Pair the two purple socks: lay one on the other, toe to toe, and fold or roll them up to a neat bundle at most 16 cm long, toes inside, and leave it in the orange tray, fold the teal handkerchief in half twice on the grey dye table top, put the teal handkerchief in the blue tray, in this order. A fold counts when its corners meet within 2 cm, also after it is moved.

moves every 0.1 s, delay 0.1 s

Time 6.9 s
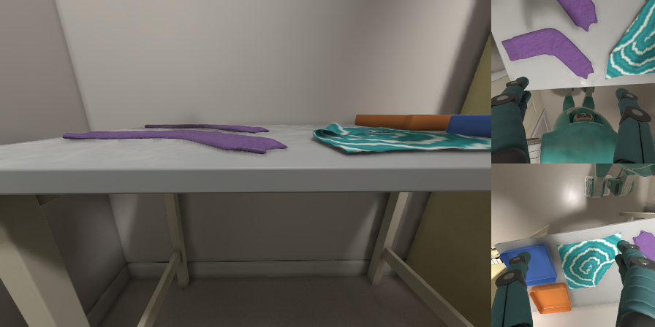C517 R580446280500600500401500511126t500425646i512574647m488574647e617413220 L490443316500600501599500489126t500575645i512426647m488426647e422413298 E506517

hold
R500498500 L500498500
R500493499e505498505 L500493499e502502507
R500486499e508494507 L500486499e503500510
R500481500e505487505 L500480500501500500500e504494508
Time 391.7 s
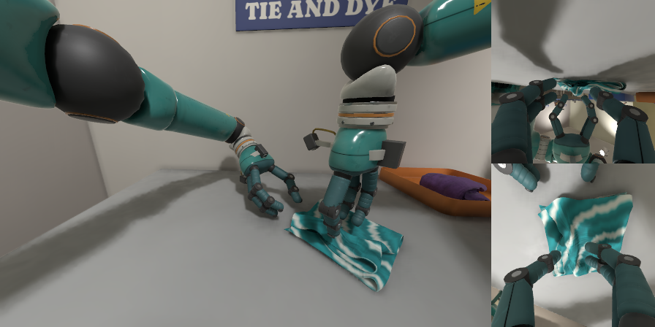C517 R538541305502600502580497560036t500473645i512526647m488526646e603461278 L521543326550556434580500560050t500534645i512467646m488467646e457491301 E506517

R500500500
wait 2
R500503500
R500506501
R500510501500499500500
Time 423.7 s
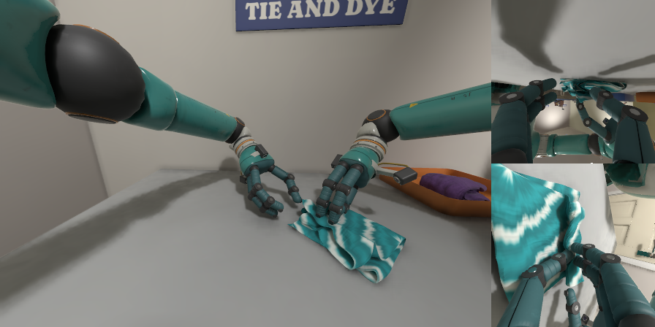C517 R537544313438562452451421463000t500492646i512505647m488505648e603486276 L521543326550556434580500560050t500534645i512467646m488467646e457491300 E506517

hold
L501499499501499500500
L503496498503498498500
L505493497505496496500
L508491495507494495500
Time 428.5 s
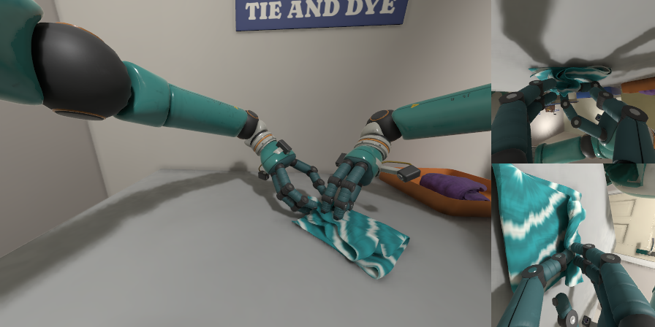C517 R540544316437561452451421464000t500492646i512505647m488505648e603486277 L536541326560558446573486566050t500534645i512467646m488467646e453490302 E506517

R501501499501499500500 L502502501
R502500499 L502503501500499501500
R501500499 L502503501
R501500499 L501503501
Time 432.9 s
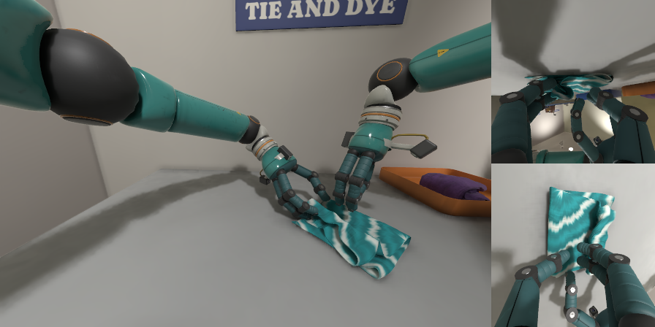C517 R549542320473594480425467443010t500486645i512514647m488513646e609468274 L537544325560558445574486566050t500534645i512467647m488467646e455492301 E506517

R500505500510500486500
R498505499510500486500
R497506498510500486500
R497507498510500487500
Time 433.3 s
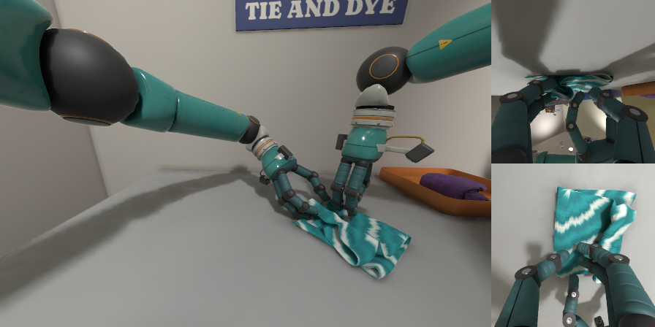C517 R550544320497600497420496440011t500486645i512513647m488513646e606462276 L537544325560558445574486566050t500534645i512467647m488467646e455492301 E506517

R497508498510500488500
R498506498507500491500 Li500498500
R498503499504500494500
R499502500502500497500
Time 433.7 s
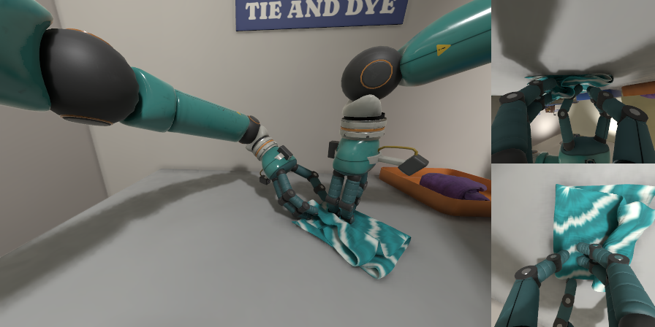C517 R549546319510599507421513440011t500486645i512513647m488513646e603461278 L537544325560558445574486566050t500534645i512467647m488467646e455492301 E506517

hold
hold
hold
R500503500499500499500
R501504500498500499500
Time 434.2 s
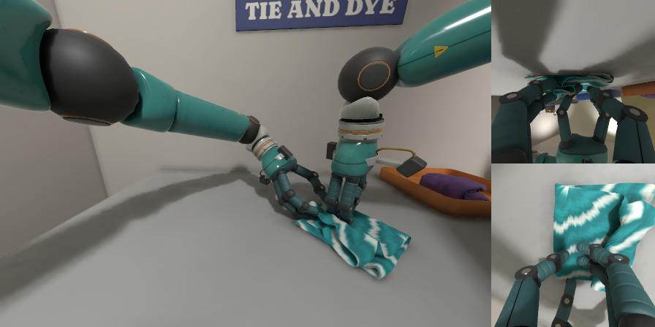C517 R549547319512599509421515440011t500486645i512513647m488513646e602461279 L537544325560558445574486566050t500534645i512467647m488467646e455492301 E506517

R501503500498500499500t500500501
R501503501
hold
Rm500500501
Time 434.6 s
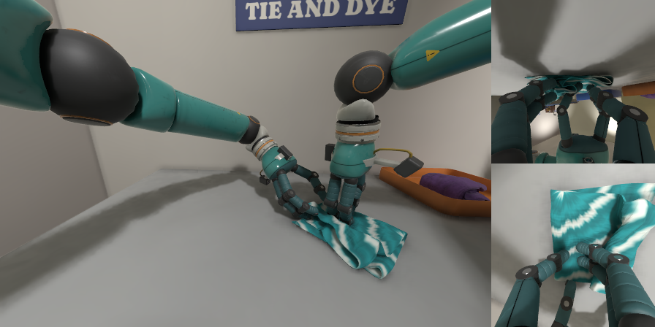C517 R549547319513599507421515440010t500486646i512513647m488513646e601462280 L537544325560558445574486566050t500534645i512467647m488467646e455492301 E506517

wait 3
R501503500i500501500 L499501500
Rt500500499 L498501499
R501503500 L496501497
Rm500501501 L494501496
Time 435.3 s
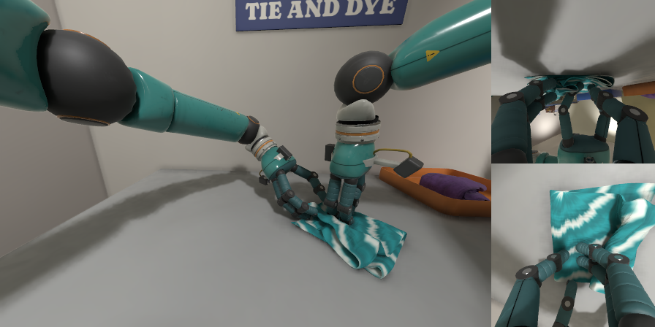C517 R549547319513599507421514440010t500486646i512512646m488512646e601462280 L536544325560558445574486566050t500534645i512467646m488467646e454492301 E506517

R501504500i500502501 L493501496
L493501496
Rm500502501 L493501496i500496501
L493501496i500495501
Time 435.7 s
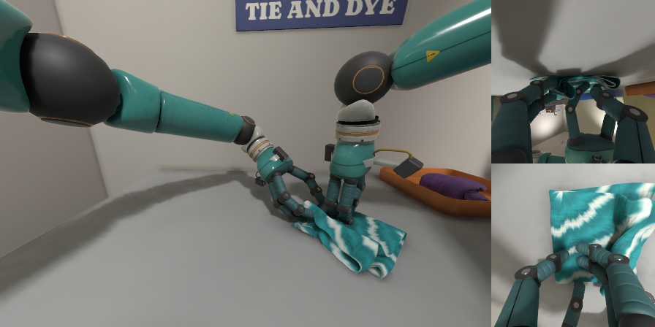C517 R549547319513599507421514440010t500486645i512512646m488512646e601462280 L533544323561558446573486566049t500534645i512469646m488467646e448492302 E506517

L494502497
Ri500503501 Li500494501
Rm500502501 Li500493501
L498501500i500492501
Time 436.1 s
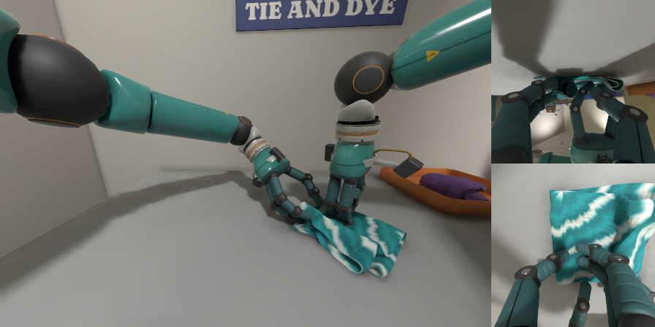C517 R549547319513599507421514440010t500486645i512512646m488513646e601462280 L532544322561558446573486566048t500534645i512470646m488467646e445493302 E506517

Rt500501501i500503502 Li500491501
Rm500502502 Li500490501
Ri500504502
Li500490501
Li500490501
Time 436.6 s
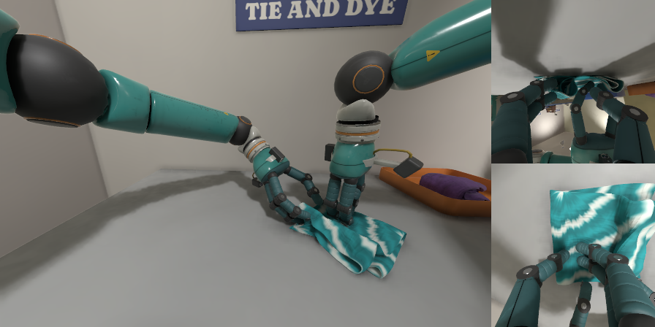C517 R549547319513599507421514440009t500486646i512512647m488513647e601462280 L531544322561558446573486566050t500534645i512468646m488467646e444493302 E506517

Rt500500499
R502503500
L499502500
Ri500504501m500502501 L497502499
Ri500504501 L495502499
L494502499499500501500
R501504500 L495501499
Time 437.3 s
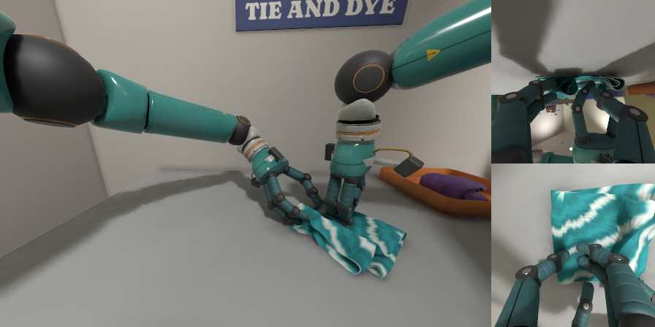C517 R549547319513599507421514440010t500486645i512513647m488513647e601462280 L531544322561558446573486566050t500534645i512467647m488467646e443493302 E506517

L496500499
L495497500i500494500
L495495499i500497500
L494492499i500502500
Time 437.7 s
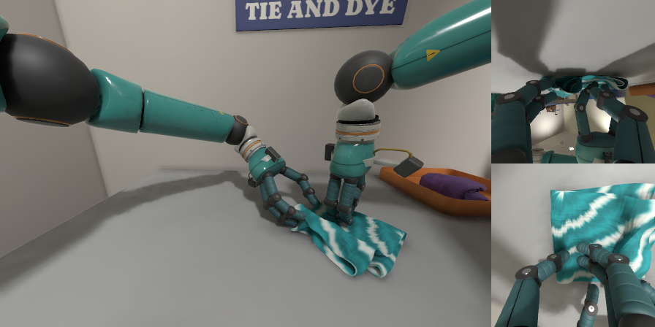C517 R549547319513599507421514440010t500486645i512513647m488513647e601462280 L529543321560558445574487567053t500534645i512461647m488467646e441492303 E506517

Rt500499501m500502501 L493491498i500506499
L495490499i500506499
L499489500
L503490501i500502500
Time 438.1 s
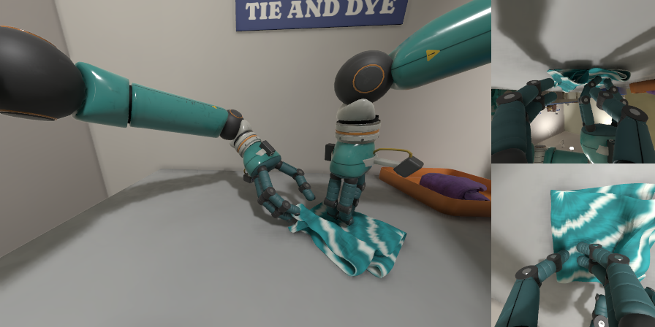C517 R549547319513599507421514440011t500486646i512513647m488513647e601462280 L526540320560558445573487567051t500534645i512465646m488467646e436490303 E506517

L504494502
L503497501
Rt500500499 L501499501
Rm500502500
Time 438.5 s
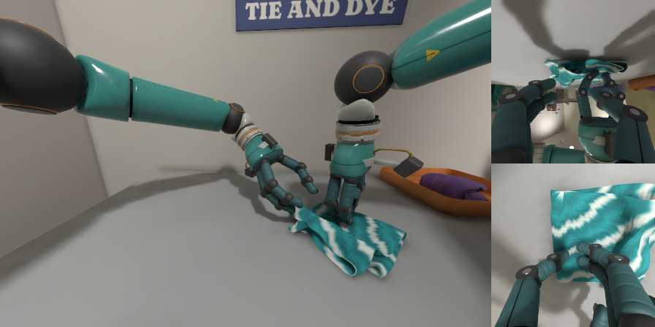C517 R549547319513599507421514440011t500485646i512513647m488513647e601462280 L527536321560558445573487567050t500534645i512466646m488467646e437489304 E506517

hold
R501503500t500496500i500508500m500507500 L501501500
R502499499499500501500t500489500i500516500m500515500 L501505498
R502494498499499503500i500518500m500516500 L502509497501500500500
R503488493498497504500i500515500m500514500 L505513496
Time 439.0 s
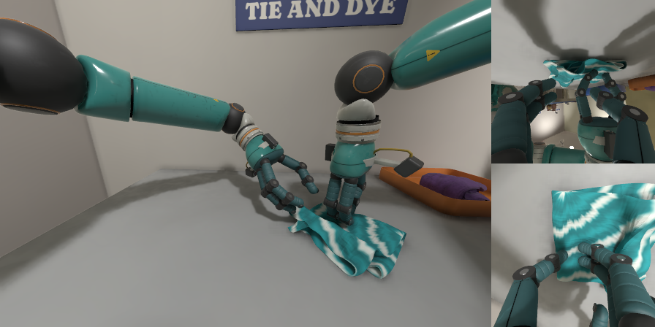C517 R549547319512599506421514440019t500482645i512518646m488518646e602462279 L527537320560558445573487567050t500534645i512467646m488467646e437489303 E506517

R505485488497494504500i500503500m500502500 L507515497
R506487481496490504500i500496500m500497500 L506513499
R507491477496486503500i500494500m500495500 L505509502
R506495474495484502500i500495500 L503505502
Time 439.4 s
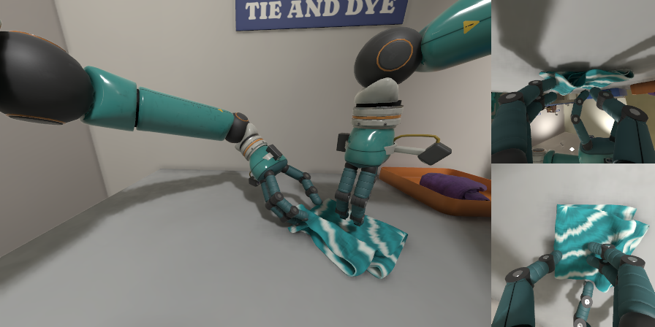C517 R551541314506600503426506433037t500475645i512529646m488527646e608459275 L530543319560558446574486566050t500534645i512467646m488467646e440492303 E506517

R505497473496484501500 L502503501
R502500473497484500500
R499503475498486500500e505497494 Li500501500
R497505481499490500500
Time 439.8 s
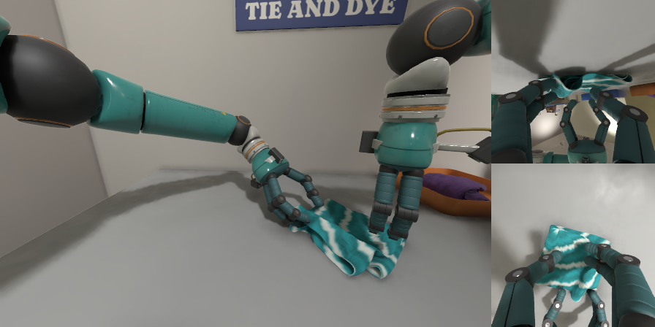C517 R553540302504600499445501417033t500475645i512524646m488524646e613457269 L531544320560558445574486566050t500534645i512467646m488467646e442493302 E506517

R497504488499493500500
R498503494
Li500500501
hold
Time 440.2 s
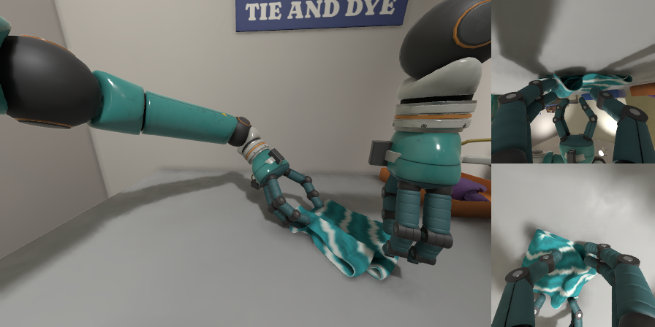C517 R552542296504600498455500411033t500475645i512524646m488524646e614458269 L531545320560558445574487566050t500534645i512467646m488467646e442493302 E506517

R500500500
hold
R500502500501500500500
R500505500
R499509500501499500500
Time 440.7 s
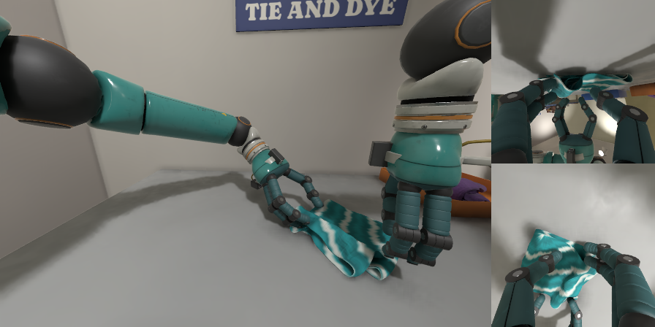C517 R551542296504600499454500411033t500475645i512524646m488524646e614458268 L531544320560559445574487566050t500534645i512467647m488467646e442493302 E506517

R498511500502499500500
R499509499
R500506499501500500500
R500504500
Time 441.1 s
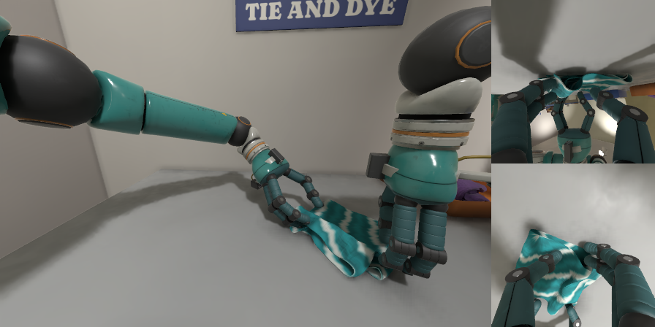C517 R551546296504600500455502411033t500475645i512524646m488524646e613460269 L531544320560559445574487566050t500534645i512467647m488467646e442493302 E506517

Li500499500
Rm500501500
Rt500504499i500497499m500498500
Rt500507498i500495499m500495499
R500501500t500507498i500494499 Li500499501
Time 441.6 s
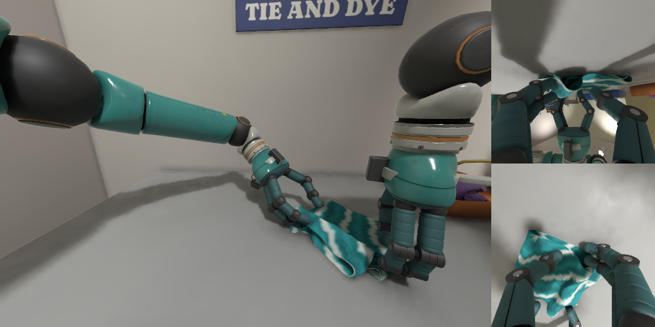C517 R551547296504600501455503411030t500477645i512523646m488524646e613461269 L531544320560559445574487566050t500534645i512467646m488467646e442493302 E506517

Rt500497501i500502501m500501501
R500501500
R500500500 L500500500
hold
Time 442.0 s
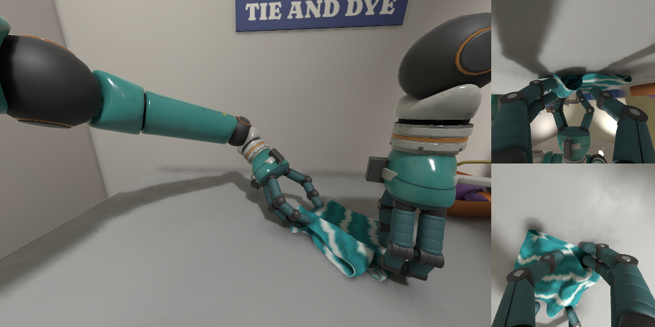C517 R551547296504600501455503411030t500476645i512522646m488523647e613461269 L531544320560559445574487566050t500534645i512467647m488467646e442493302 E506517

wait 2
Li500499500
R500501500
R500503500
R500504500
hold
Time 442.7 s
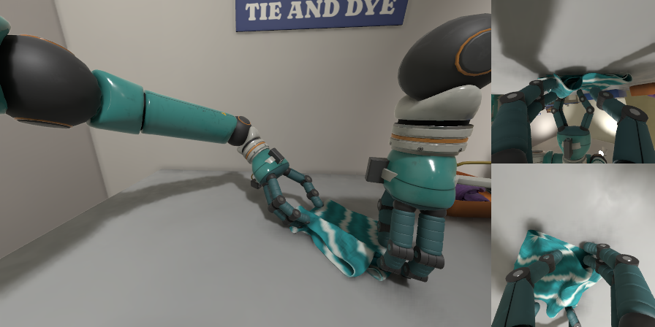C517 R551548296504600501455503411031t500475645i512523647m488523647e613461269 L531544320560559446574486566050t500534645i512467647m488467646e442493302 E506517

hold
Rm500501500
R500502500501500499500
R501503500501501499500t500497500i500503500m500504500
R502502501500504499500t500496500m500505500
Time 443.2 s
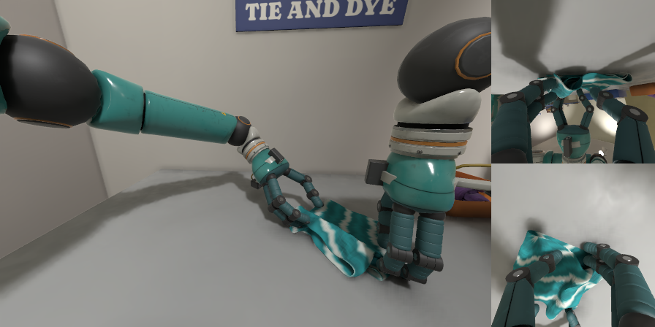C517 R551548296504600502455503411031t500475645i512523647m488523646e613461270 L531544320560559446574486566050t500534645i512467647m488467646e442493302 E506517

R503502502500507500500t500493500i500506500m500508501 Li500498499
R503502501500508500500t500493500m500508501
R503502501500507500500t500494500i500506500m500510501
R503502501500506500500t500497500m500510501 Li500499500
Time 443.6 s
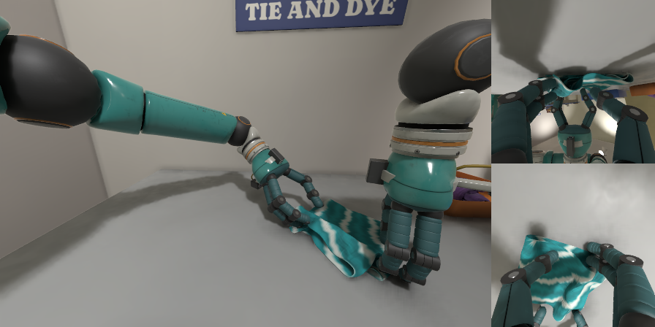C517 R552548296504600501447503415044t500468645i512529647m488528646e614462269 L531544320560559446573486566050t500534645i512467646m488467646e442493302 E506517

R503502501500506500500t500496500i500505500m500513501
R503502501499506500500t500497500i500504500m500512501 Li500499501
R503502501499505500500t500495500i500506500m500514501
R503501501500505500500m500512501
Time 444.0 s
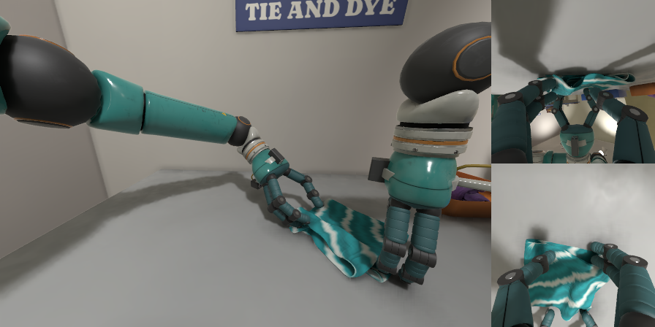C517 R553548297504600500440502420054t500464645i512534647m488536646e614462269 L531544320560559446573486566050t500534645i512467646m488467646e442493302 E506517

R503502501500504500500t500495501i500506500m500513501
R503502501500504499500t500496500i500504500 Li500499501
R503502501500503499500t500497500
Rt500498500m500505500
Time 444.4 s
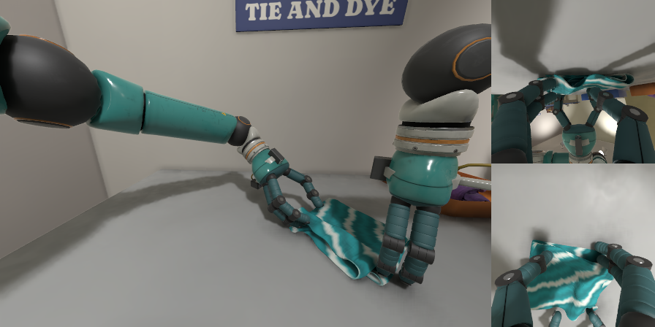C517 R554548297504600499435502424067t500459646i512540647m488546646e615462268 L531544320560559446573486566050t500534645i512467647m488467646e442493302 E506517

Rm500502500
Rt500502500i500499500
Rt500506500i500496500m500496501
R500502500500500500500t500509499i500493499m500493500
R500502500499500501500t500509499i500493499m500492500
R502502501499501501500t500505499 Li500499500
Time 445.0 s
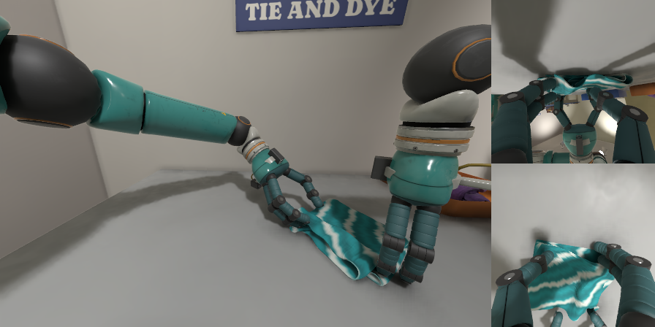C517 R554548297503600499435501424061t500463645i512537646m488545646e615462267 L531544320560559446574486566050t500534645i512467647m488467646e442493302 E506517

R503502502t500498500i500501500m500497500
R503502502500501500500t500493501i500506501m500499501
R503502502500501500500t500485501i500513501m500505501
R504502503500501500500t500491501i500506501m500500501
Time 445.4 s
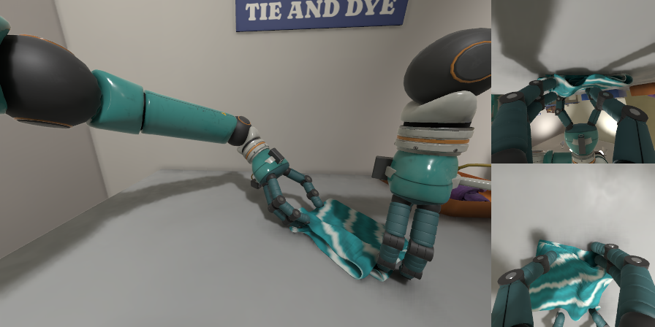C517 R555548298501600498434500425056t500465645i512535646m488541646e616462267 L531544320560559446574486566050t500534645i512467647m488467646e442493302 E506517

R504502503500501500500t500485500i500510500m500508500
R504502502500502500500t500487500m500508500
Rt500487500m500508500
Rt500490499
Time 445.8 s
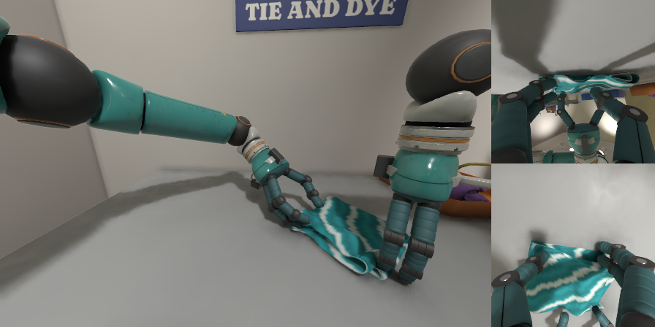C517 R556548299501600498432499427081t500450646i512548647m488547647e617462266 L531544320560559446574486566050t500534645i512467647m488467646e442493302 E506517

Rt500494499m500505500
R501502500 Li500500499
Rt500499500
Rt500501500
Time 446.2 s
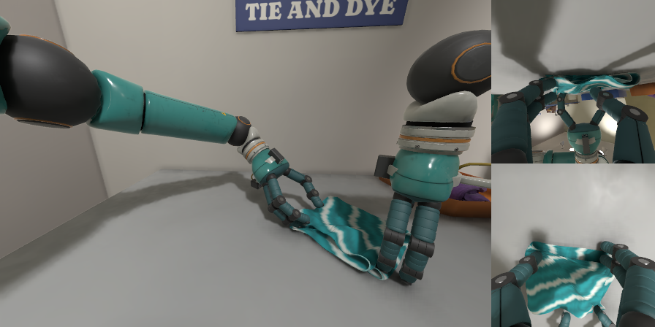C517 R556548299501600498432499427089t500444645i512549647m488550647e617462266 L531544320560559446574486566050t500534645i512467646m488467646e442493302 E506517

hold
R500500500t500507501i500497500m500498500
R500499500500500499500t500511501i500494500m500494500 Li500499501
R500498499501500498500t500514500i500492500m500491500
R501494498501500497500t500511500i500493500m500492500
R501489497501501497500t500508500i500494500m500493500 Li500500501
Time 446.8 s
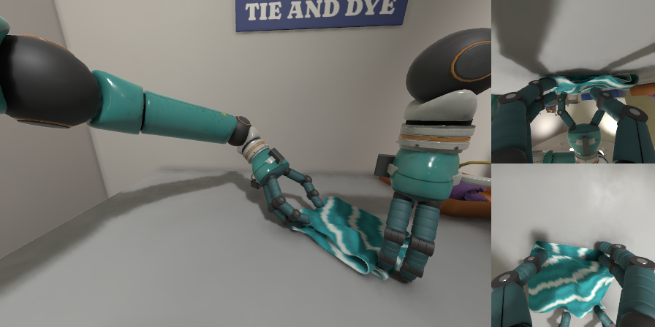C517 R556548299502600499432500427074t500454646i512544647m488546647e616462266 L531544320560559446573486566050t500534645i512467646m488467646e442493302 E506517

R499484498501503498500t500495500i500504500m500503500
R498483500500504499500
R498489501500503500500
R499496501
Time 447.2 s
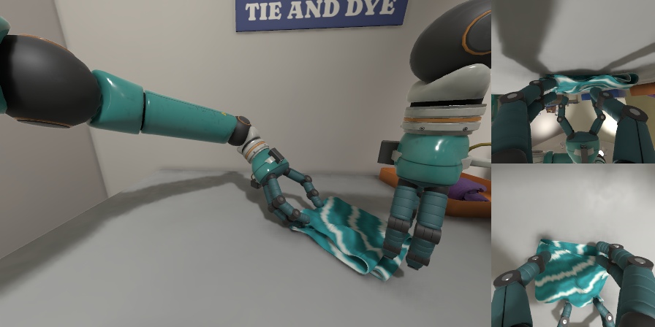C517 R556541298505600499429503430073t500455646i512544647m488545647e616458266 L531544320560559446573486566050t500534645i512467647m488467646e442493302 E506517

hold
L500500500
R497500501501501499500
R493501503502502498500 L500501500
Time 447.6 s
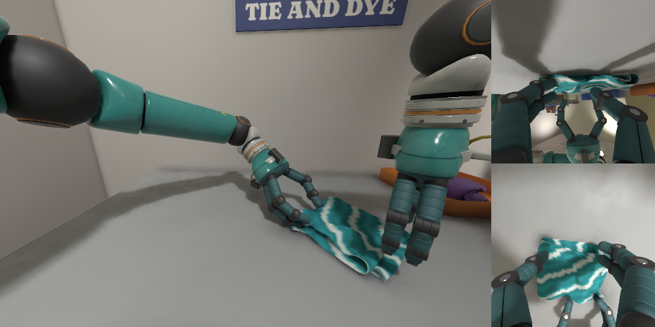C517 R556541299505600500428504430075t500453645i512545647m488546647e616458266 L531544320560559446574486566050t500534645i512467647m488467646e442493302 E506517

R487501506504505497500 L500502500i500499499
R483501509506507496500
R482503510507506496500
R483505509506505497500 Li500499500
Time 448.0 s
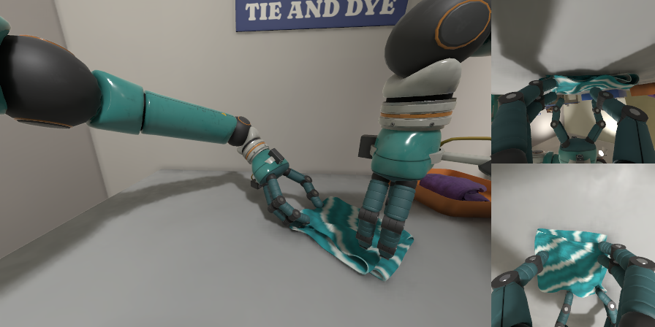C517 R550541302511599506424512436075t500453645i512545647m488546647e611459271 L531544320560558445574486566050t500534645i512467646m488467646e442493302 E506517

R488506506505503499500
R494507504
R498508502501501500500 Li500499501
R501507501
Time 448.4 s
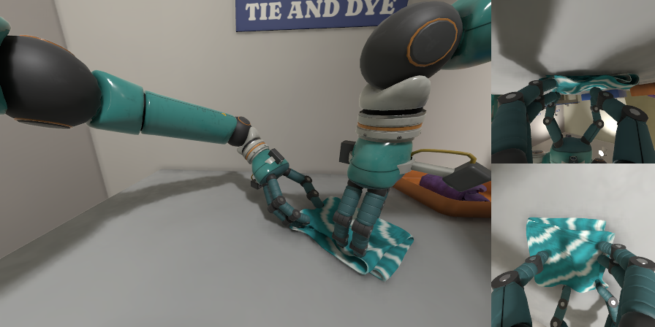C517 R546544304513598512422517440075t500453645i512545647m488546647e606461276 L531544320560558445573486566050t500534645i512467646m488467646e442493302 E506517

R502505500
R502504500
hold
hold
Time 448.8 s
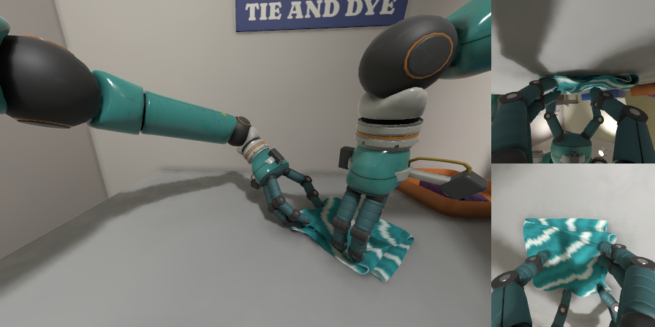C517 R546546304513598512421517441076t500453645i512546647m488546647e606463276 L531544320560559446573486566050t500534645i512467647m488467646e442493302 E506517

Rm500499500
hold
R501502500i500499500
R501503500
hold
R501501500
R502501500
R503502499
R503502498 Li500498500
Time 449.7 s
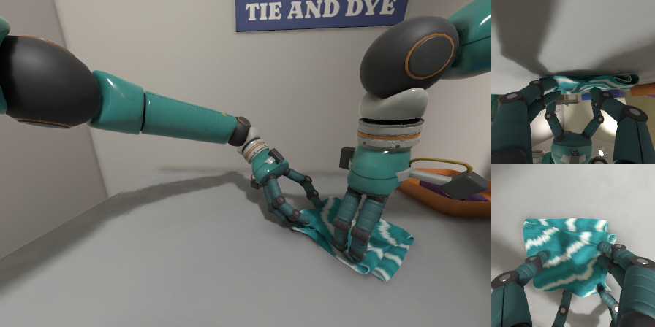C517 R547546304512599512421517441075t500453645i512545646m488545647e606463276 L531544320560558445573487566050t500534645i512467647m488467646e442493302 E506517

R504501497
R504501497
R504502498i500501500 Li500498501
hold
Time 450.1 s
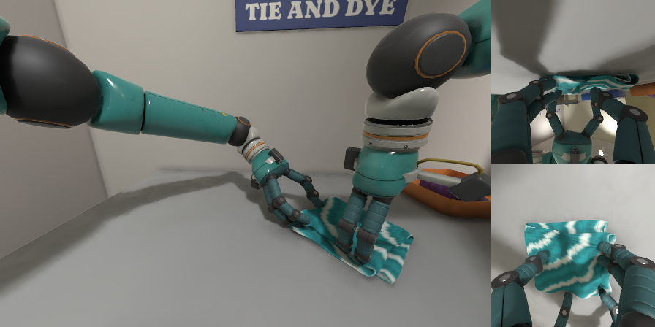C517 R548546303513599512421517441075t500453645i512545646m488545647e608463275 L531544320560558445573486566050t500534645i512467646m488467646e442493302 E506517

hold
Ri500500501
hold
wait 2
R503502498i500501500
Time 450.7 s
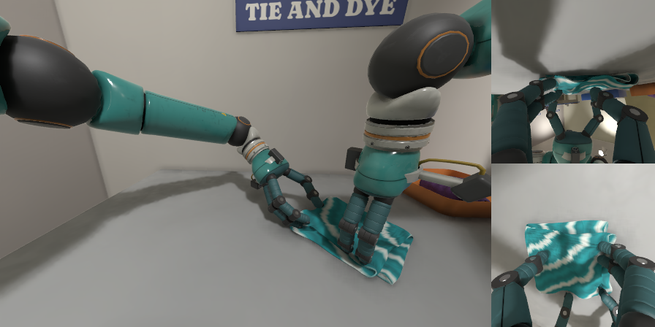C517 R548546303512599512421517441075t500453645i512545647m488545647e608463274 L531544320560558445573486566050t500534645i512467647m488467646e442493302 E506517

R504501497 Li500498500
R505501497
R505502497
R504502497
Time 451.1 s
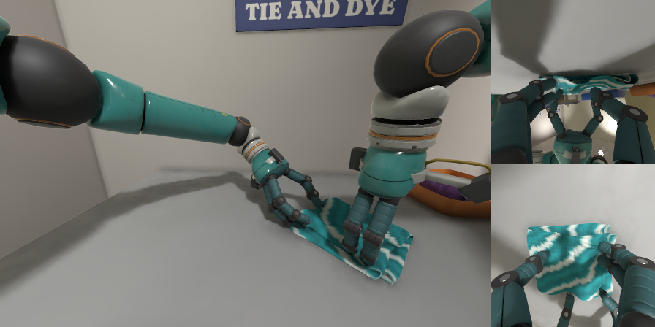C517 R549546303513599512421517441075t500453645i512546647m488545647e609463274 L531544320560558445573486566050t500534645i512467647m488467646e442493302 E506517

R504501497m500501500
R504502497
R504502497
hold
